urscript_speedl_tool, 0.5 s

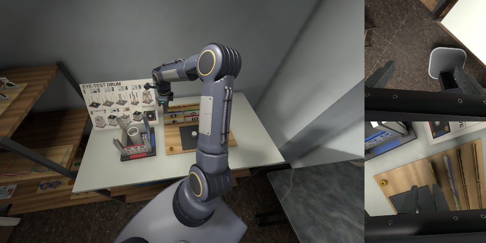R -90 575 540, 0 100 0, 10 0 99, 26. L -548 428 36, 0 100 0, 74 0 67, 110. Base. Head -42 52. Camera 1602, 0 79 62, 100 0 0

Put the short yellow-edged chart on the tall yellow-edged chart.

speedl(in_tool([-0.078, 0.051, 0.141, 0.00, 0.00, -0.39]), a=5) # right
rq_move(195) # right
speedl(in_tool([0.000, 0.001, 0.000, 0.00, 0.00, 0.00]), a=5) # left
rq_move(0) # left
set_base([0.000, 0.000, 0.000])
set_head([0.00, 0.00])
